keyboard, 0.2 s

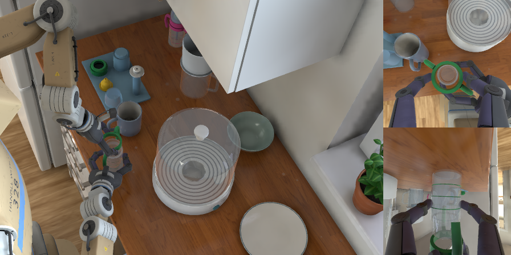R -103 1474 858, 9 38 92, -100 0 10, 52, tips 0 -37 146, 0 32 146. L -107 1400 860, 42 89 17, 38 0 -93, 55, tips 0 36 146, 0 -35 146. Base. Camera 1537, 8 83 55, 100 -9 0

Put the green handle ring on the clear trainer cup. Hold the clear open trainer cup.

R> x15 L> d3 f11 x15
